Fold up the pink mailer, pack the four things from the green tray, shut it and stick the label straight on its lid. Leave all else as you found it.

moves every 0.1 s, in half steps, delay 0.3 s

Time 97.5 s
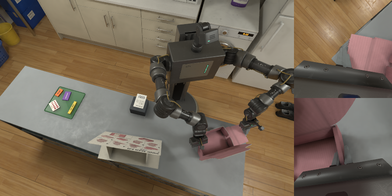C562 R581813310512590458404500472009e519723350 L672815341516592465404506471000e704721393

L487496489497500511500
L485486490495500519500
L485474490492502526500
R501526495 L481468491491502531500
L478466490490500534500
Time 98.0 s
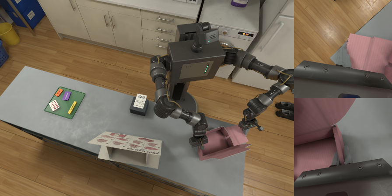C562 R581813310512590458404500472009e519723350 L670815341515592465405504471000e704720393

L474468488489500537500
R503526494 L466472485489502537500e536514546
L457476482490502534500e527514533
L446492479494502525500
L443504478498500515510
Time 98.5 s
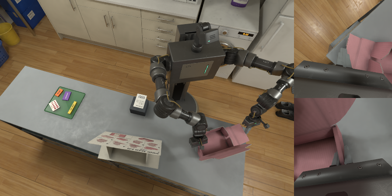C562 R581813310512590458404500472009e519723350 L668807340492590458407478471000e716723406

L442502476497500511507
L445494477496500509527
L451486480496500509500
L465484484497500511540
L469484486497500511540
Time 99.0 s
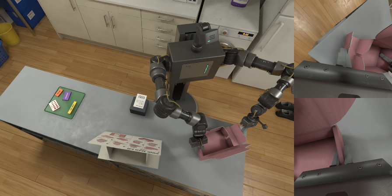C562 R581813310512590458404500472009e519723351 L656804336476585454412460473000e717725406

L465486484495500512540
L451488480496502514530
L443494478497502511513e478498474
L442498481500500504500
L447504485502500496490
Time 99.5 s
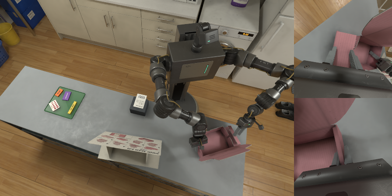C562 R581813310512590458404500472009e519723351 L645799333468581450416451475048e715725403

L450510490504500491500
L457512490503500489500
L474508492
hold
L501506497
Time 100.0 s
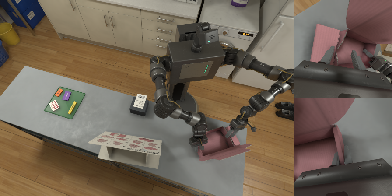C562 R581813310512590458404500472009e519723351 L631798330467580451417450475054e705723393

hold
hold
hold
hold
L509466499503500498497
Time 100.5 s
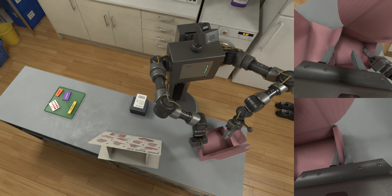C562 R581813310512590458404500472009e519723351 L628799329469581451415453475053e701722390

L523432503504500495486
L553436511504500491500e519444540
L581472519505500485473
L598492521508498482500
L601498522508498482460
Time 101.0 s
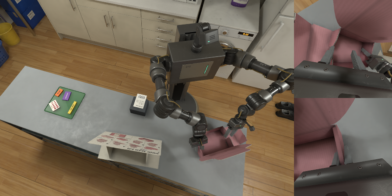C562 R581813310512590458404500471009e519723351 L630791330471582451415454474053e702717392

L601500522507498480500
L602500523507500480466e529488545
L599506523508500482500e528492544
L591518520508498482500e525502534
L563552512506498487500e519522512
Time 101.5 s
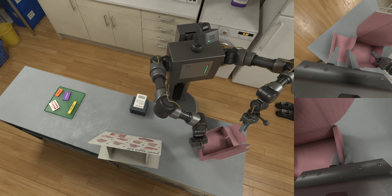C562 R581813310512590458404500471009e519723351 L653786337484588455409469472019e711711404

L532578502503500494500e513538495
L512564497
hold
hold
hold
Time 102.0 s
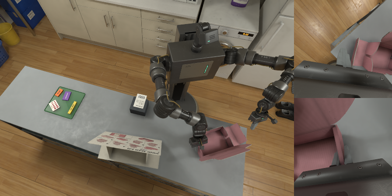C562 R581813310512590458404500471009e519723351 L672795342495591459406482471000e717714411

L478528487497500511500
L457554479493500520500
L449566477493500523500
L449556477493500520500
L450544478
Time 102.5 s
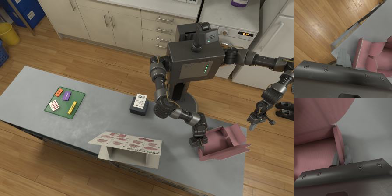C562 R581813310512590458404500471009e519723350 L671799342493591458407480471000e718718410

L454530481499500505500
L461518486e478502471
L471508487
L479496489499500503500
L485486490500500504500
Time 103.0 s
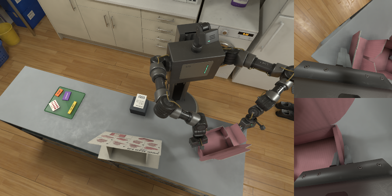C562 R581813310512590458404500471009e519723351 L658812337481587455410466472000e716728403

L483476491499500505500
R501526495 L478470490499500505500
L471466487500502507500
L469464486498502508519
L468466484497500511500
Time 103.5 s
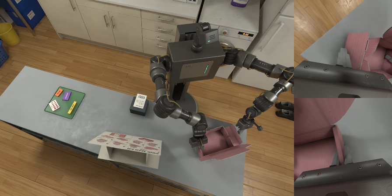C562 R581813310512590458404500471009e519723351 L653810336480586454411464472000e714726401

L468468484496500514540
L471478487496500516540
L473490486495500515540
L466496483496500514531e496506493
L454496481497500511515
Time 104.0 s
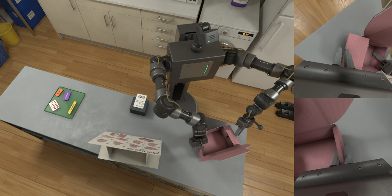C562 R581813310512590458404500471009e519723350 L646800334473583452414456473017e713723401

L449500484
L451508487502500496491
L454512490504500491500
L457510490503500489500
L473508493502502492500
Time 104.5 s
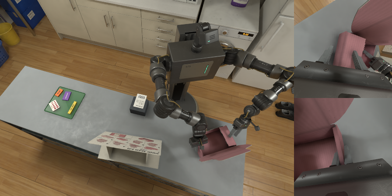C562 R581813310512590458404500471009e519723351 L636797331465579449419447474061e710724398

hold
hold
hold
hold
hold
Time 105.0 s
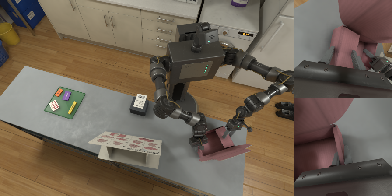C562 R581813310513590458404500471009e519723350 L628799330470582451415453474054e701722390

L499508491504498486496
L499514487504498472494
L500514484505500465500e417458458
L502516485506498464500
L502516485506498464500
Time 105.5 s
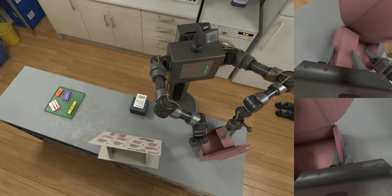C562 R581813310512590458404500471009e519723350 L628800329475584452413459473054e699721389

L504516486506498464500
L504518484504500467495
L506522483502500471488
L510526485501500483500
L507530484500500493490
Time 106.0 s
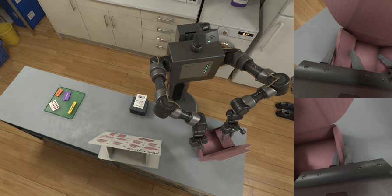C562 R581813310512590458404500472009e519723351 L629803327504590456405490471043e678712379

L509532488502500499492
L506532490501500502491
L508524493
L510510497500500500479
L513502499
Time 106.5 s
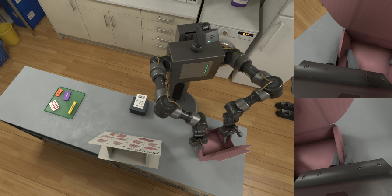C562 R580813310512590458404500472009e519723351 L631808325513589457404500471028e669714375

L508500498500500500491
L505496497500498500494
L505494497500498500494
L505492497500500500494
L505490497500500500494
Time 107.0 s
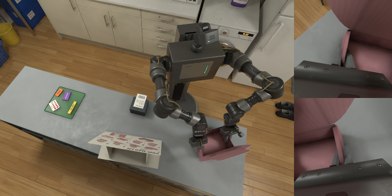C562 R580813310512590458404500472009e519723351 L633809325513589456404500471012e671715375

L504492495500500500495
L504496495500500500495
L504498495500498500495
hold
hold
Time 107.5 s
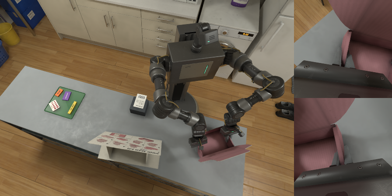C562 R581813310514590459404502472009e518723350 L633807325513589457404500471009e672714376

hold
hold
hold
L502506496498500504508
L502516496
